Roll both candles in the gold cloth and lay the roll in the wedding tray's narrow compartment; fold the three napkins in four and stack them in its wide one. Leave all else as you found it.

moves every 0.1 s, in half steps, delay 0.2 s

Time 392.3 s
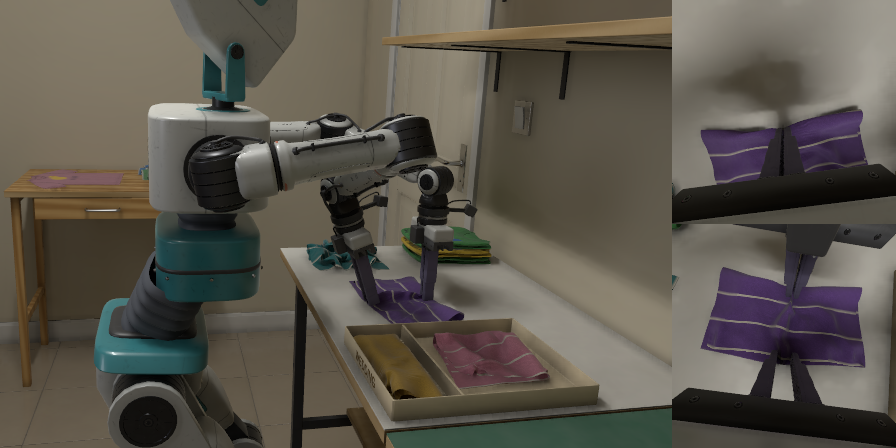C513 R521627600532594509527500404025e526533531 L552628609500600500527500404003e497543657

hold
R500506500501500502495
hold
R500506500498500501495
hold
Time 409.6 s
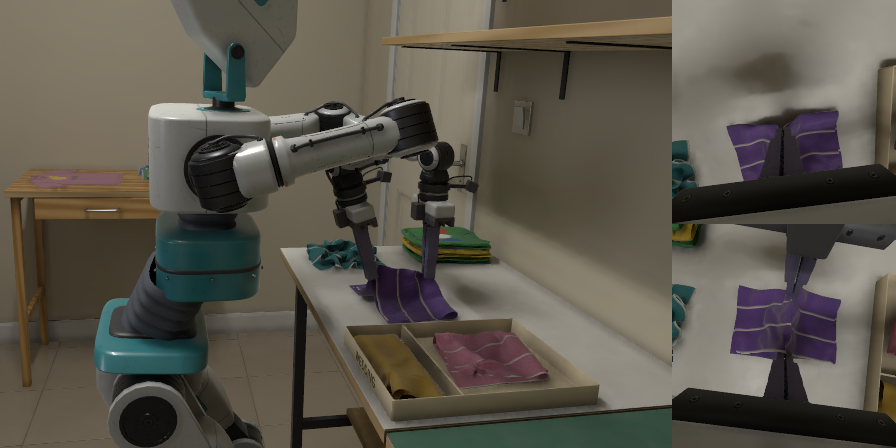C513 R520612600529595508527500404002e526526527 L552613609502600500527500404003e496536658

R500446500502500495500 L499446498502500495500
R500446500502500495500 L499446498500500496500
R501446502502500495500 L500446500502500495500
R498446501502500495500 L500446500502500495500
R499446498502500495500e485466491 L499444498502500495500
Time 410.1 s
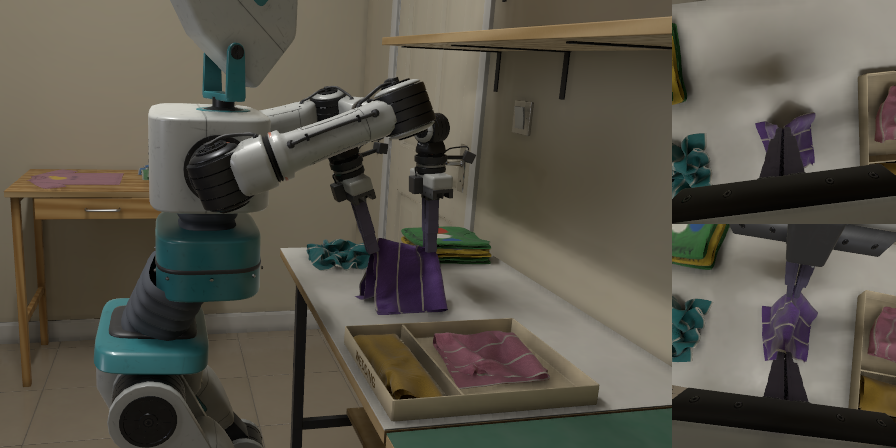C513 R520597600533594509527500404002e523518525 L552598609507600501527499404003e494528660

R501448493500502496500 L500446491
R501450487500504496500 L504448483501502497500e497470482
R502450484501504497500 L504450479501504497500
R503448481501504497500 L503450477501506497500
R504448483501506497500 L503450477500506496500
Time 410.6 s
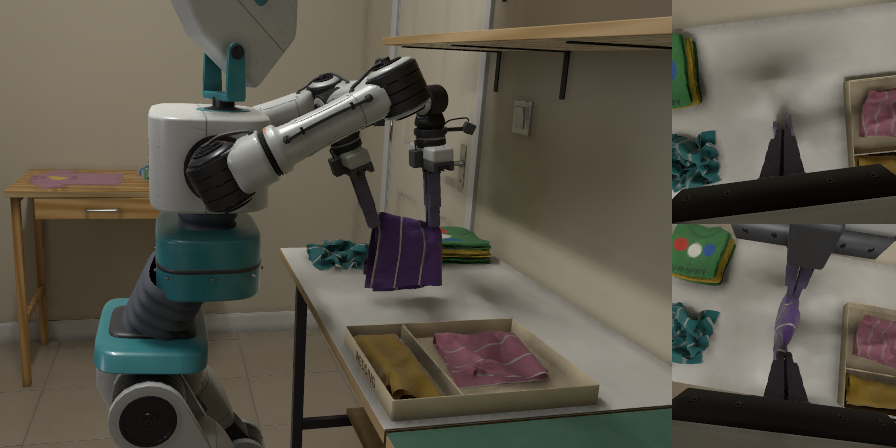C513 R520583598538592510525500403002e520510522 L553584606511599503526500403003e492520658

R502454484499506498500 L502454480
R500472491499502498500 L503470488501502497500
R501490497
hold
hold
